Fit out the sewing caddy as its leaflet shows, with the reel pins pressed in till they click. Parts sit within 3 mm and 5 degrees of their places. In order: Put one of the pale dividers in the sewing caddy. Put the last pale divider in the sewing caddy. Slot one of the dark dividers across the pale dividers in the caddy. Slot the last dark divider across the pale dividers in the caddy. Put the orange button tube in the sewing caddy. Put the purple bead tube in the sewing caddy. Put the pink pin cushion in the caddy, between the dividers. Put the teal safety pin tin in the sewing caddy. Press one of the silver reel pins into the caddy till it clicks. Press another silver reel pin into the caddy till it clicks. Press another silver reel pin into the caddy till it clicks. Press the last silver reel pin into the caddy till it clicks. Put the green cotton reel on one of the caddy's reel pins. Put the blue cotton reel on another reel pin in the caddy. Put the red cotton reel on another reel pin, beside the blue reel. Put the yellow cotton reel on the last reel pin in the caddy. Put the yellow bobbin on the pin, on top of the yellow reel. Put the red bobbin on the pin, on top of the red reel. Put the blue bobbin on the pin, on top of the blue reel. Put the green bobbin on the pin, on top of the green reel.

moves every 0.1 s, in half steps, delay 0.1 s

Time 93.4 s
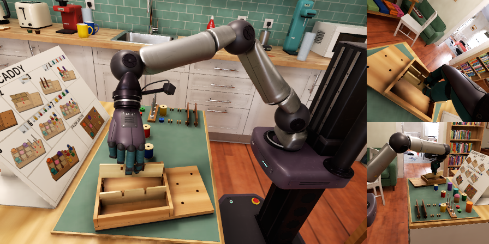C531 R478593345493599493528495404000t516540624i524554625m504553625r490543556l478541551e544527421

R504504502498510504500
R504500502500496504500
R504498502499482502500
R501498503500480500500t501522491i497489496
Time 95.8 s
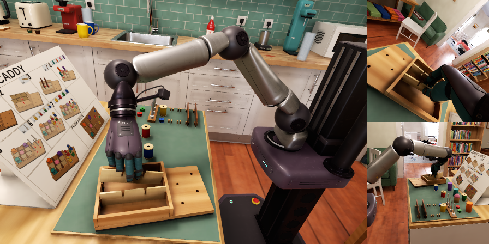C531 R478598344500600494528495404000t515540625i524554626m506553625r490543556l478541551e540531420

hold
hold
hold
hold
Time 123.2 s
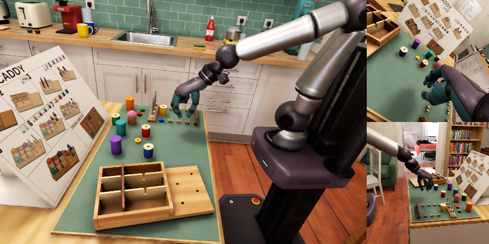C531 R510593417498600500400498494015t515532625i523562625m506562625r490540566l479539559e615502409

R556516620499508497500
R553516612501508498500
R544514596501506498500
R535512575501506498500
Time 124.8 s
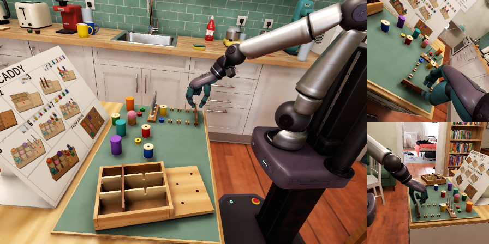C531 R522597444500600500400500501015t515532625i523562625m506562625r490540566l479539559e616502408

R502502501
R502512501501500503500
R504526500499500506500
R503534499500500509500
R503538499
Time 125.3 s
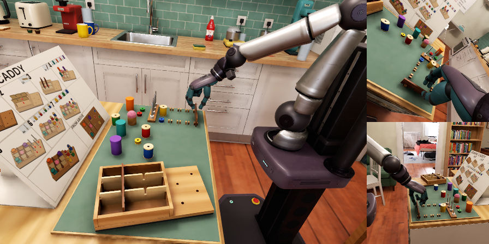C531 R523599444498600500400498501015t515532625i523562625m506562625r490540566l479539559e615502408

R502532501
R502528501501500503500
hold
hold
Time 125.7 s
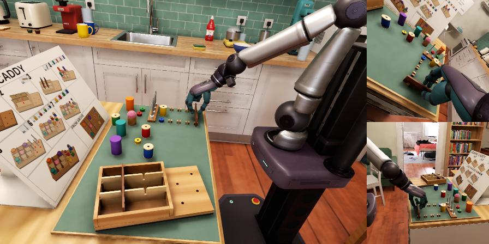C531 R523605444495600500400495501015t515532625i523562625m506562625r490540566l479539559e613501411

hold
hold
Rt500506500i500496501m500495500
hold
Rt500506500i500495500m500495500
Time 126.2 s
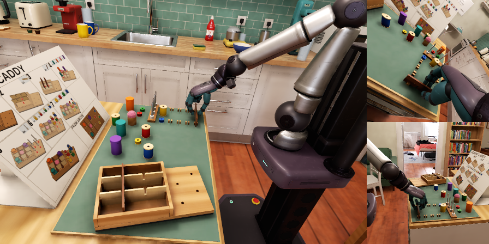C531 R523605444495600500400495501013t515533625i523561625m506561625r490540566l479539559e613501412

Rt500506500i500493500m500495500
Rt500506500i500493500m500495500
Rt500503500m500494500
Rt501510497i499496498m500497498
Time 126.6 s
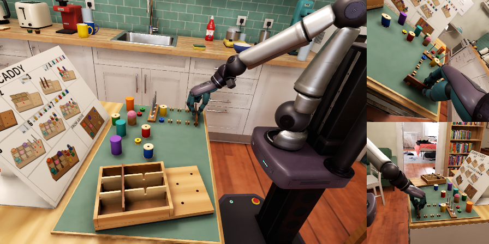C531 R523605444495600500400495501001t515539625i524555627m506555626r490540566l479539559e613501412

Rt502518493i498493496m499494496r500500497l500500498
Rt503526489i498490495m499492494l501500497
R499490502t502523490m499490494r500500497
R499476502i497487495m499489494r500500497l501501498
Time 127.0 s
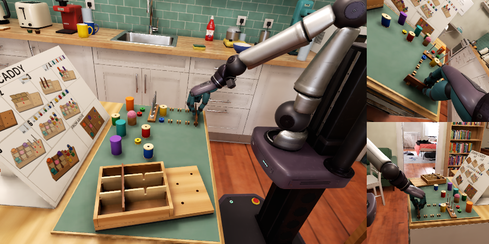C531 R523605444495600500400495501000t515541625i524555626m506555626r490540564l479540557e613501412

R500460500r500500497l500500498
R501450498l500500498
R498444490r500500497l500500498
R494444481e525510461
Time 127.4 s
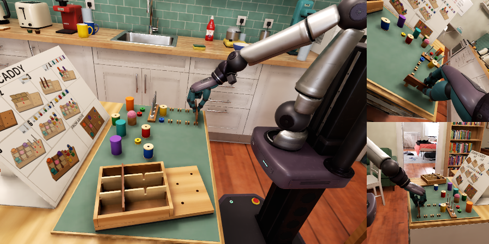C531 R523600444495600500400495501000t515541625i524554626m505555625r490540560l479540555e616502409

R491452475r500501497l500501498
R489462474
R492478480
Rr499501499l500501499
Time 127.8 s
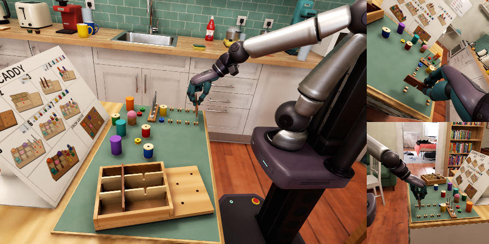C531 R521592440495600500400495501000t515541625i524554626m505555625r490540557l479541552e620503403

hold
hold
Rr500502499l500500499
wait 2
Re507500513
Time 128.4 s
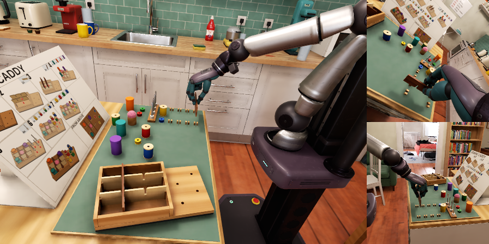C531 R521591439495600500400495501000t515541625i524554626m505555625r490543556l478542551e620503402

Re511498522
Re513498527
Re513498527
hold
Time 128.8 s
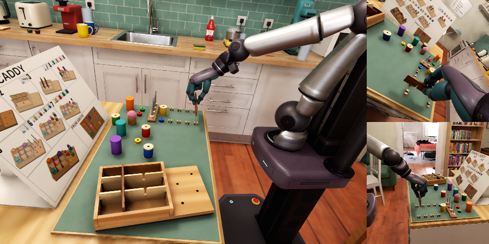C531 R521591439495600500400495501000t515541625i524554626m505555625r490543556l478542551e622503405

Re512500524
Re512500524
Re513500527
R496500486
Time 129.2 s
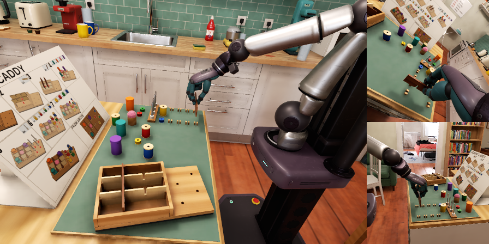C531 R521591439495600500400495501000t515541625i524554626m505555625r490543556l478542551e624503409

R488498467500498500500
R479496437500496500500
R468496411502494501500
R460496388501492503500
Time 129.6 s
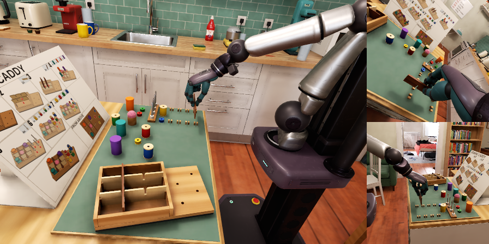C531 R519590432495600500400495500000t515541625i524554626m505555625r490543556l478542551e625503411

R457496373501492503500
R454494365501490503500i497487494m500489495
R452494361501490503500
R452494361499490502500
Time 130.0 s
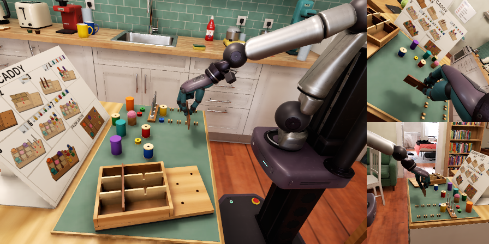C531 R511590412494600501400494495000t515541625i524554626m506555625r490543556l478542551e622503412

R450494360499492502500
R452492361499492502500
R453492359501492503500
R453492359500490504500
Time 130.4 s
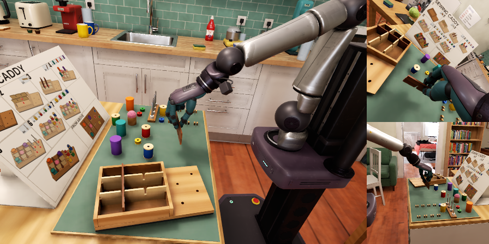C531 R503589389494600502401494490000t515541625i524554625m506555626r490543556l478542551e612501415

R451492358500490504500
R450492360498492504500t504523491
R450494360501492503500
R453494366501492503500
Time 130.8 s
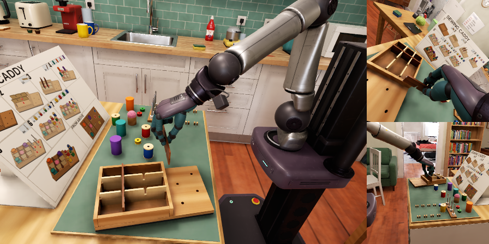C531 R495588366492600502401493485000t515541625i524554625m506555626r490543556l478542551e593502422

R458494375501492503500
R463498394501492503500
R473504415
R482506445499496502500
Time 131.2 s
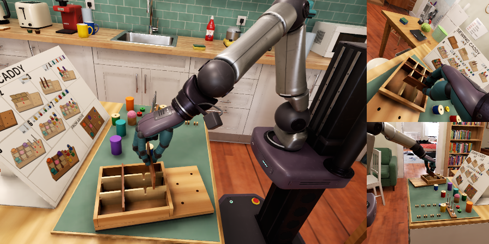C531 R488588346491600502402492480000t515541625i524554625m506555626r490543556l478542551e574507418

R491504470
hold
hold
hold
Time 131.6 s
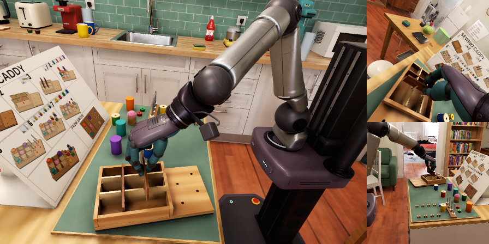C531 R486588340491600502403491479000t515541625i524554625m506555626r490543556l478542551e568510415

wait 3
R503496504
hold
hold
R503498504
hold
hold
